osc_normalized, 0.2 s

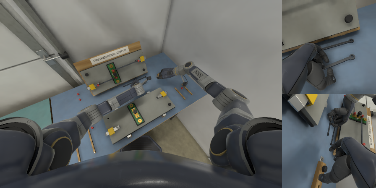R 638 -186 54, 57 14 -81, -25 97 0, 49, tips 15 3 125, 15 91 125, 6 44 74, -10 40 66, -21 39 60. L 574 7 -4, 23 -31 -92, -81 -59 0, 7, tips 18 -31 106, 18 -64 108, 6 -43 74, -10 -40 66, -22 -39 59. Base. Head 0 60. Camera 100 -1 692, 50 0 -87, 0 -100 0

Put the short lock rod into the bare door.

[0.000, 0.000, 0.000, 0.000, 0.000, 0.000, -0.02, 0.000, 0.000, 0.000, 0.000, 0.000, 0.000, 0.000, 0.000, 0.000, 0.000, 0.000, 0.000, 0.000, 0.000, 0.000, 0.000, -0.003, 0.000, 0.000, 0.000, 0.000, 0.98, 0.001, -0.013, -0.001, 0.001, 0.016, -0.001, 0.000, 0.000, 0.000, 0.000, 0.000, 0.000, 0.000, 0.000, 0.000, 0.000, 0.000, 0.000, 0.000, 0.000]
